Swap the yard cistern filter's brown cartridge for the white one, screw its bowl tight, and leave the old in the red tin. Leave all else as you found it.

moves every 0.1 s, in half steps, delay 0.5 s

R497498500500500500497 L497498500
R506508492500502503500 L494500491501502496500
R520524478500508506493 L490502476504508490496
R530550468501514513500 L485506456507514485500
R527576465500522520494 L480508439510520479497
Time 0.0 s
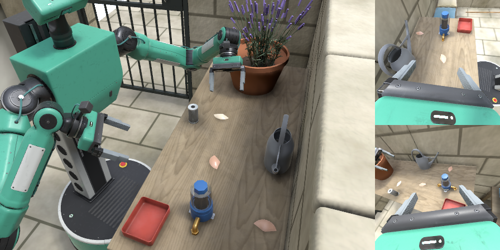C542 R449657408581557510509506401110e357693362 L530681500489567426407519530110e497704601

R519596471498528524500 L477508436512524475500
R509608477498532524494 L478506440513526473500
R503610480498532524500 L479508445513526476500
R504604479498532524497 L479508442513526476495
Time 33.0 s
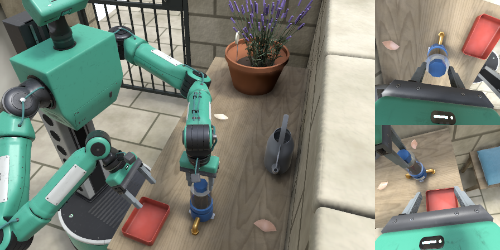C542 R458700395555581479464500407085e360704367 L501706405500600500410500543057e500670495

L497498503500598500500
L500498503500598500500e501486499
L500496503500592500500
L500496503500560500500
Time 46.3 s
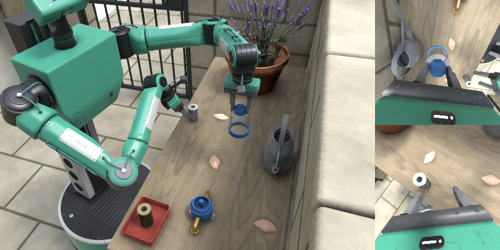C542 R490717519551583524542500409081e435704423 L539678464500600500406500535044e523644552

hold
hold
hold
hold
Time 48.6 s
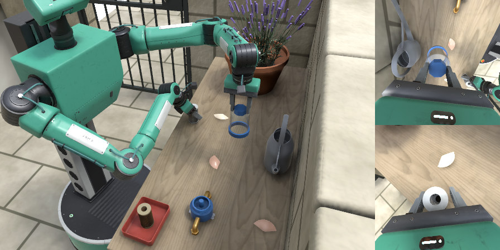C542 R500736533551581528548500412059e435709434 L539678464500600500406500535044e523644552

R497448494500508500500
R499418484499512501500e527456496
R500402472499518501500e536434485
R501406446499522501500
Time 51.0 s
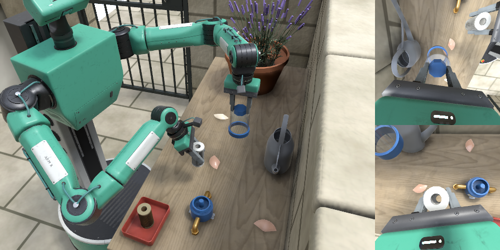C542 R503711436556583493487500401044e408695380 L539678464500600500406500535044e523644552

R499510434500512497500
R500506466
hold
hold
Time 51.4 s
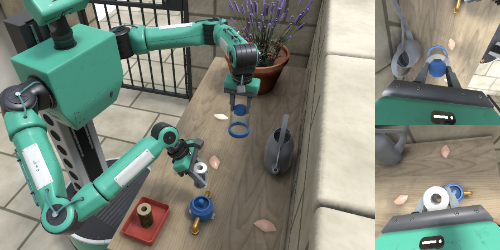C542 R504712412556582486475500403044e398693373 L539678464500600500406500535044e523644552

hold
R497498500
hold
R497504500
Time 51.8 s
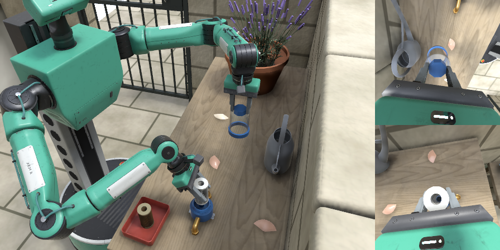C542 R504714403556581483470500405044e394693371 L539678463500600500406500535044e522644552

R497514503
R497524503
R497526503
R499526501
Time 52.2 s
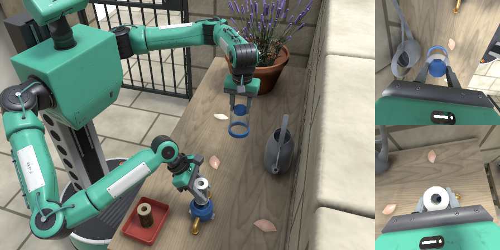C542 R504714403556581483470500405044e394693371 L539678464500600500407500535044e523644552

R499530499
R499538499
R500542497
R500534497
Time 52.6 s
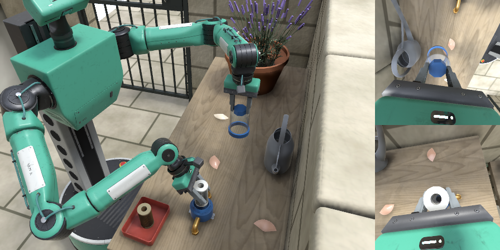C542 R504718403556581483470500405044e393695371 L539678464500600500407500535044e523644552

R499520499
R499514499
R499502499
R499496499
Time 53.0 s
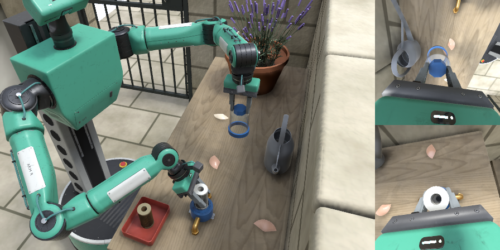C542 R504724404556581483470501405045e392698372 L539678464500600500406500535044e523644552

hold
hold
hold
hold
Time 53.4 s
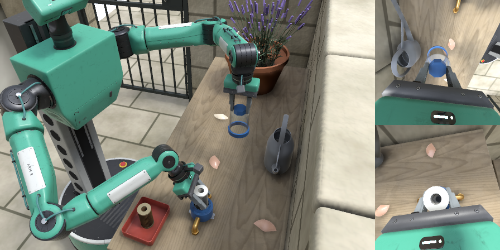C542 R504724404556581483470501404044e392698372 L539678464500600500406500535044e523644552

R499496499499500501524
hold
hold
hold
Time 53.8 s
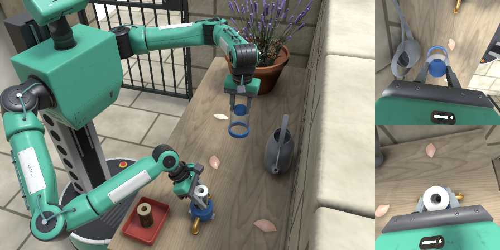C542 R504724404556581483470501405044e392698372 L539678464500600500406500535044e522644552

R493488501500500500504 L490498490
R483468505500502500500 L479496470
R467446507499502499508 L462496444
R452430505499502499500 L447494423
R434430498500504500509 L437494410e484492412
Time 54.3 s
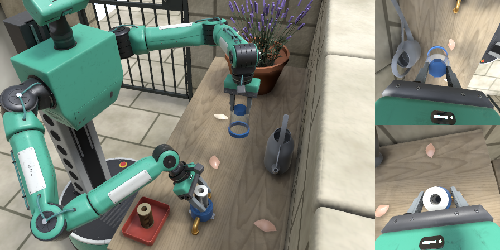C542 R504724403555581483470500405068e392698372 L539678463500600500407500535044e523644552

R417440489 L435494404e478490406
R404456482500504500508 L435494404e473488406
R400468475500504500500 L435494404
R398476473500504500508 L436494406
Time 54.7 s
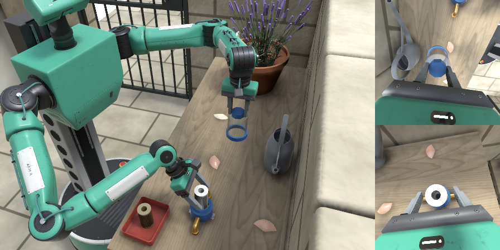C542 R500716404556581482469500405080e390694369 L534678456500600500406500535044e521644542

R400478472499504501500 L437494407
R408482475500504503505 L437494407
R427484479 L437494407e442488403
R452490488500502500500 L446510422e447496420
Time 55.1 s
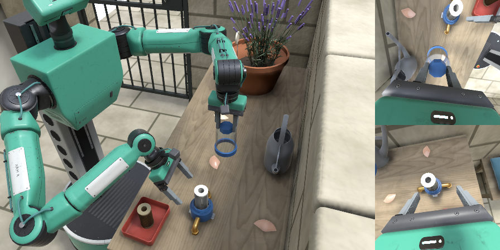C542 R482705401555581480467500406097e377690363 L521677435500600500406500535044e516641523

R477494497 L461536446e462514442
L481562471e482534470
L494574491
L499576501
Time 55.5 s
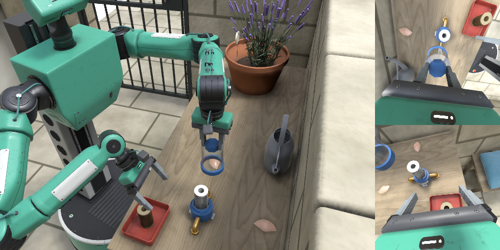C542 R463701395555581479464499407110e358686359 L508676415500600500406500535044e506640503

L499576504
L497566503
L499552504
L500536503
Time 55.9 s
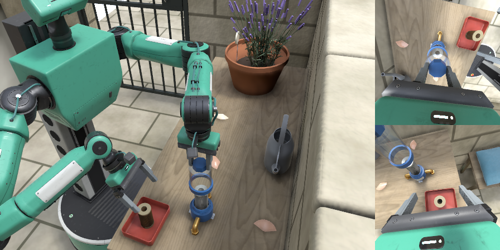C542 R459700394555581478464499407110e356685358 L501685404500600500406500535044e501645496

L500530503e497516497
L500520503500524500500e497508497
L500510503500568500500e497502494
L500504500500600500500e497500497
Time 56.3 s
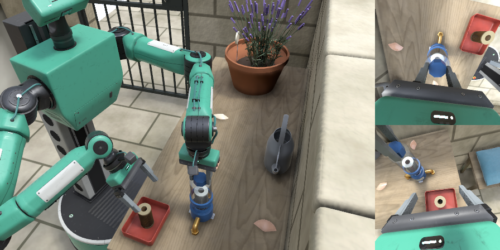C542 R459700394554581478464499407110e355685358 L501701404500600500406500535044e502653496

L499504501500614500500
L499504501500616500500
L499504501501616501500
L499504501501614501500e497498497
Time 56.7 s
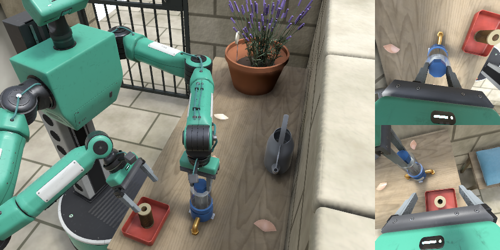C542 R459700394554581478464499407110e355685358 L501706405500600500411500546044e502655496

L499504501501616501500
L499504501503616500500
L499504501503616500500
L499504501503616500500e494498491
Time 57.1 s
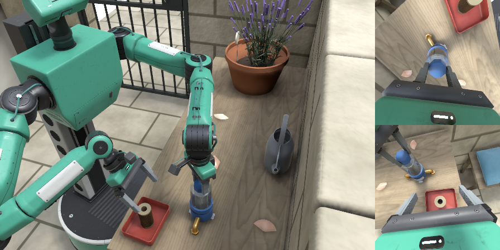C542 R459700394554581478464499407110e356685358 L501706404500600500471500596044e503655497

L499504501504614499500
L499504501503614497500
L499504501503616497500
L499504501503616497500e494498494
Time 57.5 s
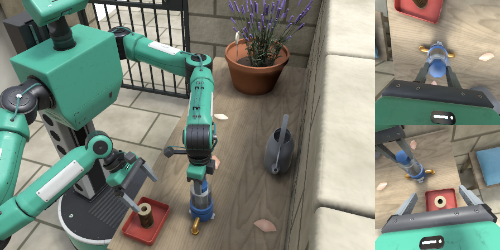C542 R459700394554581478464499407110e355685358 L501706404500600499550501587044e503655497

L499504501501616499500
L499504501500616497500
L499504501500616497500e499500499
L499504501500616500500
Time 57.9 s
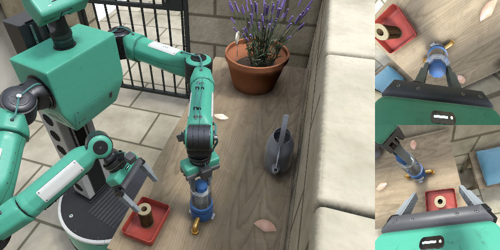C542 R459700394554581478464499407110e355685358 L501706404499600500597501523044e503655497

L499504501500616500500
L499504501500616500500e499502499
L500504500500614500500
L500504500501616501500
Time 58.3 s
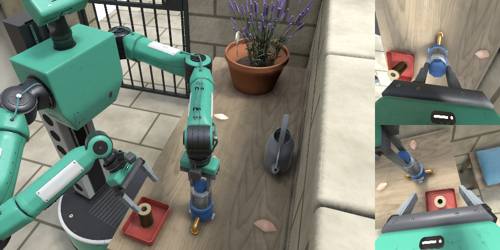C542 R459700394554581478464499407110e355685358 L501706404499600500583501445044e502654496

L500504500503616500500e496500496
L500504500503616500500
L500504500501614499500
L500504500501616499500
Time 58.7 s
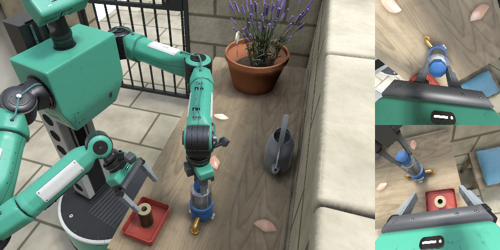C542 R459700394554581478464499407110e355685358 L501706404500600500516500401044e503653497

L500504500501616499500e496500493
L500504500501590499500
L500504500501548499500
hold
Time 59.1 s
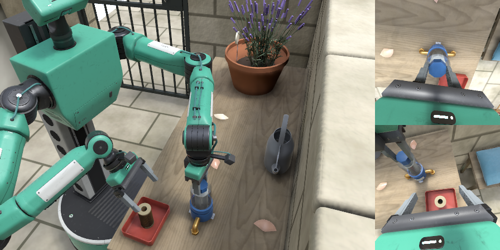C542 R459700394554581478464499407110e355685358 L501707404500600500439499421044e503654497

hold
hold
hold
hold
